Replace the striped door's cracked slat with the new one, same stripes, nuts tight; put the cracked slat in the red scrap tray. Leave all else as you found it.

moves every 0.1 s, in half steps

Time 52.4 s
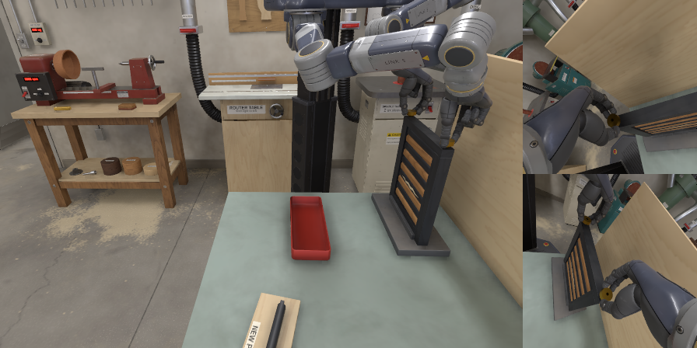C528 R599566409500600500573499569021t515526625i525561627m507563626r490543556l478542551e530530440 L604566465500600500401500484021t515475624i524438625m506439625r490458556l478458551e638489496

R500500500498560501500t501497500i500503500m500503500 L501500502500560500500t499503500i500497500m500496500
R501498502500578500500t500496500i499504500m500504500 L501500502500578500500t500504500i500495500m500495500l500500501e540494511
R500498503502586499500t500496500i499510499m500506500r500499502l500499501 L500498503500584500500i500494500m500492500r500502503l500501501
R500498503500586500500t500499500i499509498r500498506l500499504e439520521 L498500504501584502500t501500500m500494500r500501506l501502505e559504519
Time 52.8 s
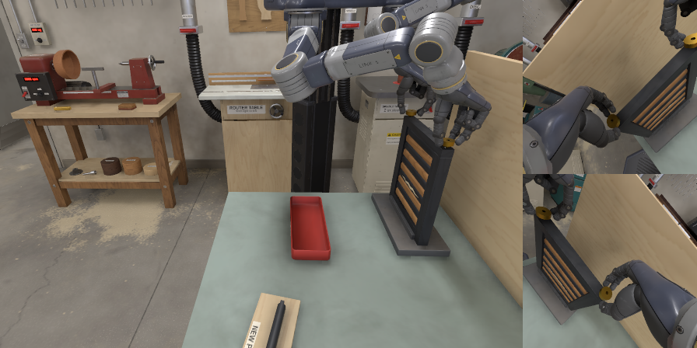C528 R599566409500600500598500522030t515523625i525567627m507568626r490543556l478542551e516537444 L604566464500600500407500537030t514479624i524433625m506433625r490459557l478459552e646487499

R501498504500586500500i499505499m500502500r500498505l500498504 L500500503500586500500r500501505l501501504e572516522
R503496503500586500500t500501500i499500500r500499507l501498506 L500498503498586501500i500499500e581526527
R503498503502586499500i499498500m500500499 L500498503498584501500t500499500r500500502l501502503e582526534
R503498503502586499500i500498500r500499504l501499504 L500500503500584500500r500500502l501502503e585532542
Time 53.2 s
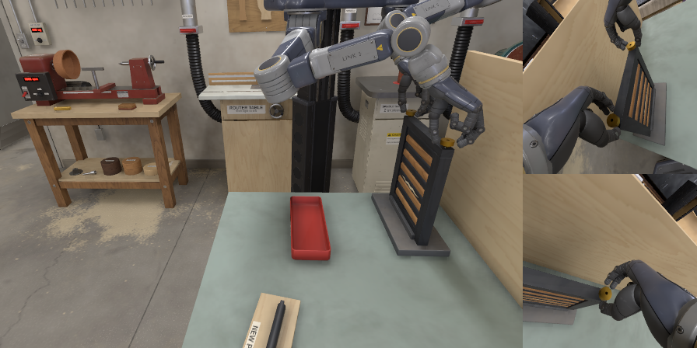C528 R599566409500600500591500459033t515523625i524572626m506570626r490541564l478539557e507538447 L603566464500600500448500586032t515477624i524430625m506429625r490460562l479460556e662491505

R503498503500586500500r500500502 L500500503500586500500r500500502
R501498502500586500500 L500498503500586500500r500500502
R500498503500586500500 L501498504500584500500r500500502l500499501e567510561
R500498503500586500500 L500500503501584502500r500500502
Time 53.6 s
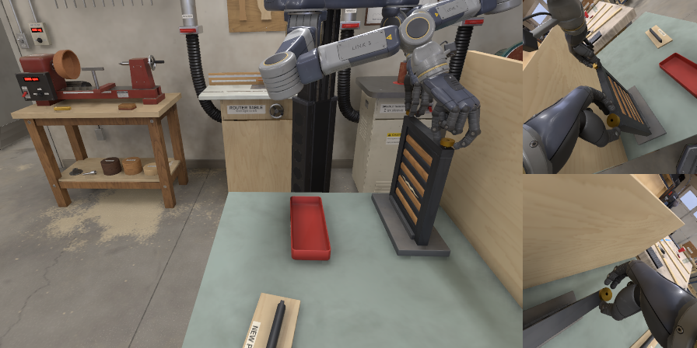C528 R599566409500600500555500416033t515523625i524571626m506571625r490540566l479539559e511535445 L603566464501600500503500600032t515477624i524430625m506429625r490460565l479462558e678495517

R500498503500580500500 L500500503501580502500l500499501e546518548
R500500503500574500500 L500500503498574501500
R498500501500566500500 L498500501498564501500
R498500501500554500500 L498498501498552501500
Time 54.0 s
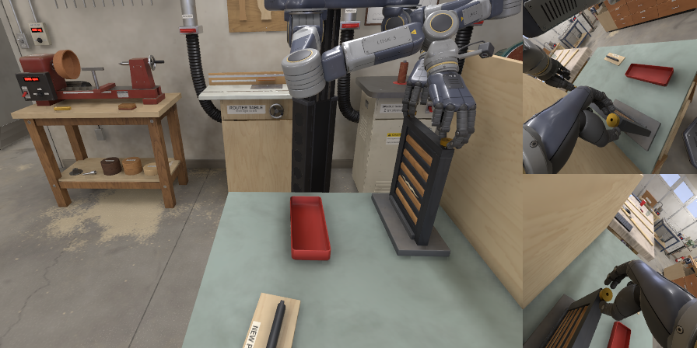C528 R599566409501600500494500400033t515523625i524571626m506571625r490541566l479539559e524534442 L603566464500600500561500579032t515477624i524430625m506429625r490460566l479461559e685501524

R500498503501534502500 L498498501500534500500
L500500503500514500500e504510502
R497498503500502500500
R497500503
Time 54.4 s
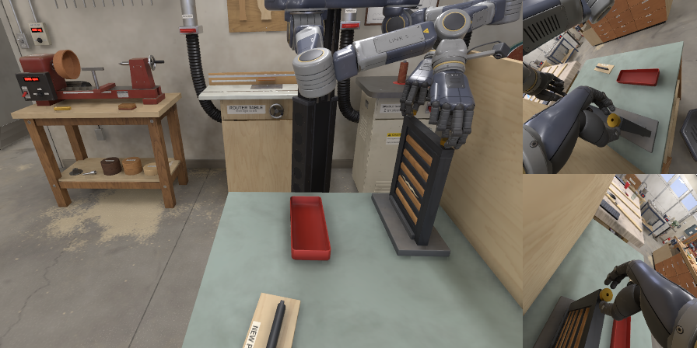C528 R599565409500600500479500402033t515523625i524571626m506571625r490541566l479539559e529534441 L603566464500600500572500569032t515477624i524430625m506429625r490460566l479461559e687504525

hold
hold
Rt500506500i500494500m500496500 Lt500495500i500504500m500505500
L500500503502500499500
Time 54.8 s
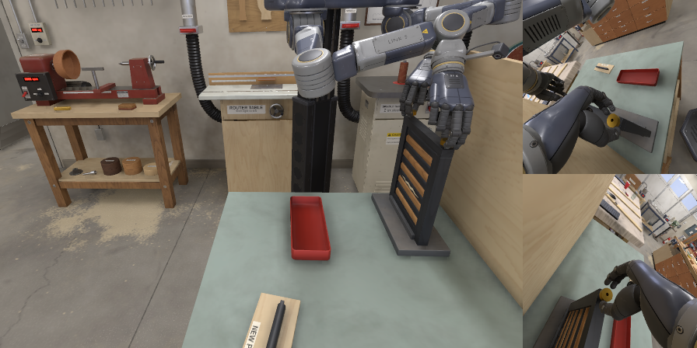C528 R599566409500600500479500402031t515524625i524569626m506570625r490541566l479539559e529534441 L603566464500600500572500569030t515476624i524431625m506430625r490460566l479461559e687504525

Ri500494500m500496500 Li500504500
R500498503t500500499i500494500m500496501 Lt500501500i500504500m500505500
Ri500494500m500496501 Li500504500
Rt500499500i500494500m500495500 Li500504500m500505500
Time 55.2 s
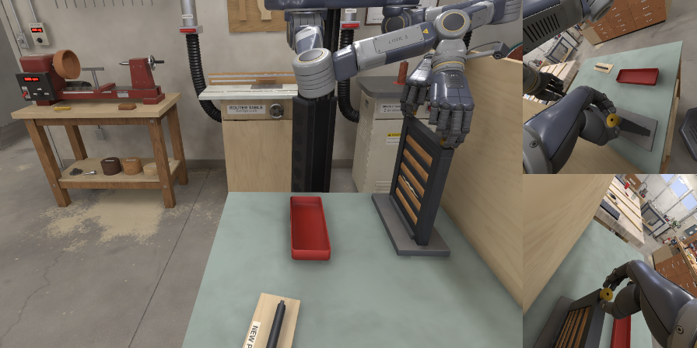C528 R599566409500600500479500402023t515526624i524562626m506565626r490541566l479539559e529534441 L603566464500600501572499569023t515475624i524436625m506436625r490460566l479461559e686504525

Ri499500499m500494499 Li499500500m500501500
R498498504500498500500t500505499i499497499m500497499 L500500503500498500500t501492498i499502499m500503498r500500499l500500499
R499498506500482500500t501514497i499494498m500496498r500500498l500500498e482494499 L501500504500482500500t501486497i499504499m500504498r500500497l500500497
R501498504500462500500t501516496i499491498m499494497r500500497l501500497 L501498504500464500500t501490498i500504499m500503498l501500497
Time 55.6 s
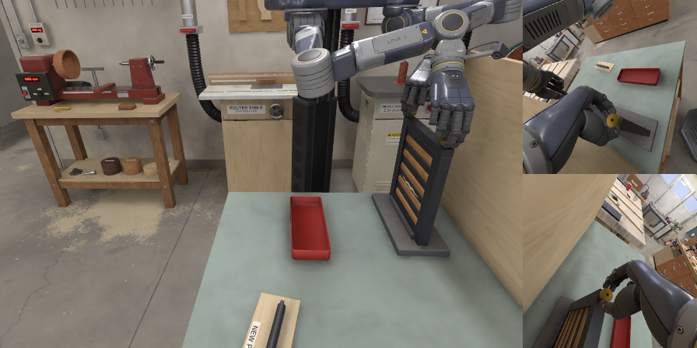C528 R599566409500600500484500401020t515526624i524560626m507563626r490541565l479539559e527533441 L603566464500600501568499573021t515473624i523437625m506438625r490460565l479461558e686502525

R498498504500446500500 L500498503499446498500t501490498i500505498m500504498r500500497e490494488
R498498501500434500500i498491497m500492497r500500497l501501497 L498500501499434498500t502490498i499507498m500506498r500500497l501499498e490528475
R498498501500424500500t500515496i498490497r500500497 L498498501500424500500t502488497i499508498l501500498
R500498503500418500500t500517495m500491496l500500498 L500498503500416500500t503485496m499507498r500500497l500500498
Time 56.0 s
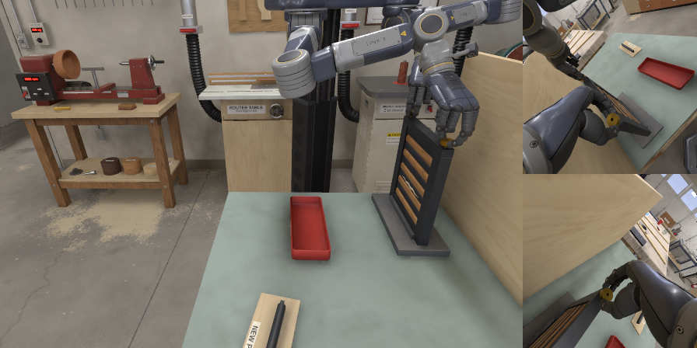C528 R599566409499600500532501405019t516527624i524560626m507562625r490540561l479540555e515535443 L603566464500600501528499596019t514472624i524437625m507438625r490460561l479460555e683503520

R498498504499414498500t500519494i498489496m499491496r500501497l500500498e448512519 L500498503500412500500t503483495i498509497m499508497r500500497l500500498
R497498503499412498500t500520494m499490496l500501498 L501498502500412500500t503482495l500500498
R498498501500412500500r500501497l500501498 L501500502499412498500t504481495i498511497m500509497r500499497l500499498e423494436
R498498501500414500500r500501497l500501498 L501500502500410497500e417484441
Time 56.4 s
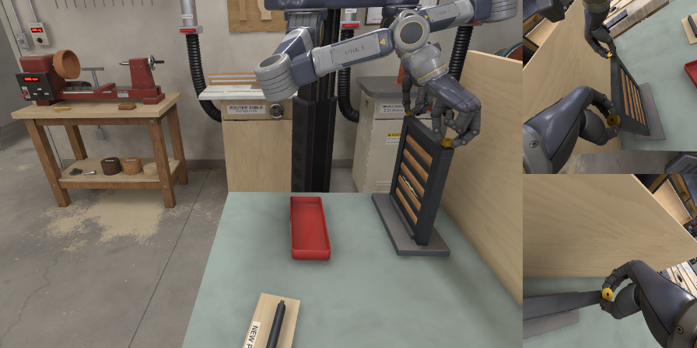C528 R600566409499600500583501444018t516528624i525559626m506562625r490541558l479541553e507537447 L603566464499600500464500593019t514472624i524438625m506439625r490460558l479460553e669501507

R498498501500414500500 L501498502502410499500
R498498501500412500500 L503500503502412499500t504480494r500499499l500499499e425490461
R498498501500412500500 L503500503502412499500e422462473
R498498501500412500500 L503500503502412499500e427456482
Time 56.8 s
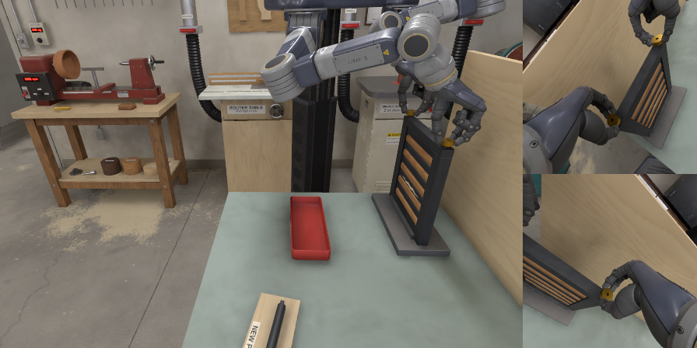C528 R599566409499600500600501498018t516528624i525559626m506562625r490542556l478541551e512537445 L604566464500600500419500558018t514473624i524438625m506440625r490459557l478459552e653497498

R498498501500412500500 L503500503500412500500r499499499e437472486
R498498501500412500500 L503500503501412502500e443480490
R500498500500424500500 L503500503501422502500e455486492
R500498500501440502500 L501498502502440499500e465484498
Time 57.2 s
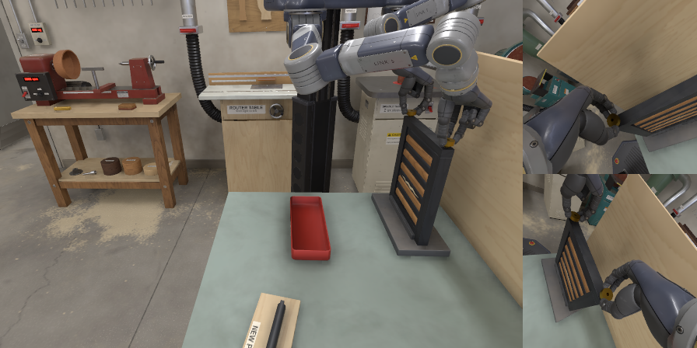C528 R599566410500600500581500559018t516528624i525560626m506562626r490542556l478541551e527531441 L604566464500600500400500497018t514473624i524438625m506440625r490458556l478459551e641491496

R501498502501464502500 L501500502503464500500e477486500
R501498502500486500500 L501500502501484502500
R501498502498496501500
Rt498519494i497488496r500501499l500501500
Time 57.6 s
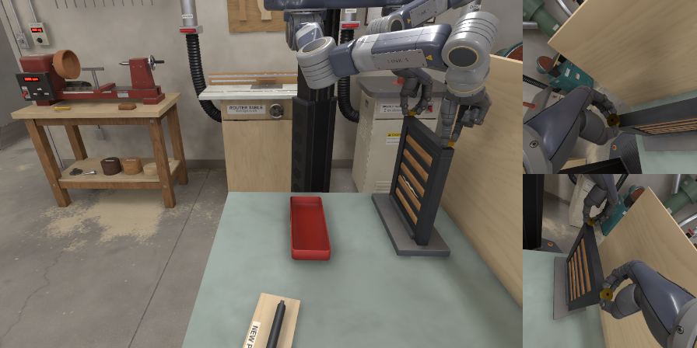C528 R599566410501600500566499575018t516528624i525560626m506562626r490542556l478541551e532528440 L603566465500600500403500475018t514472624i524438625m506439625r490458556l478459551e638490496

R501498502500500500500
hold
Lt506480494r500499500
hold
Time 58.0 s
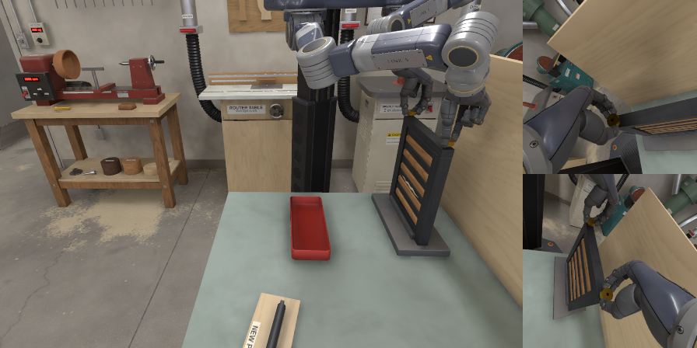C528 R599566410501600500566499575018t516528624i524560626m506562626r490543556l478542551e532528440 L603566465500600500403500475018t514472624i524438625m506439625r490458556l478459551e638490496

hold
R501500502498506501500t499511497i499493498m500495498 L503500500500504500500t503488497i499506498m500504498
R501498502500512503500t500501500i500499500m500499500 L503500500500512500500t500499500i500501500m500501500
R503498500501524502500t500499500i500501500m500501500 L503500500498524501500t499501500i500499500m500499500r500501500
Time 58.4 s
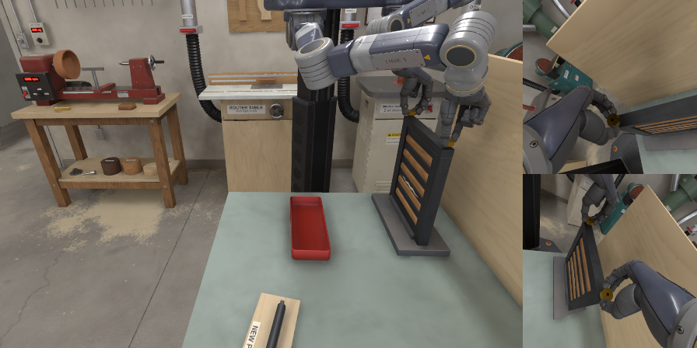C528 R599565410500600500569500573020t516527624i525560626m506563626r490543556l478542551e531529440 L604566465500600500402500479020t515473624i524438626m506439625r490457556l478459551e638489496

R503500500501540502500t500497500i500503500m500502500 L501500502498540501500t499502500i500497500m500497500
R500500500500562500500t500497500i499504500m500503500 L501500502500560500500t500503500i500496500m500496500
R498498501500578500500t500494499i500509499m500507499r500499502l500499501e426528516 L500500503500576500500t500505500i500493500m500492500r500500502l500501501e538496513
R500496503500584500500t500497500i499509499r500499504l501498503 L500498503500584500500t501504500m500493500r500501502e553502514
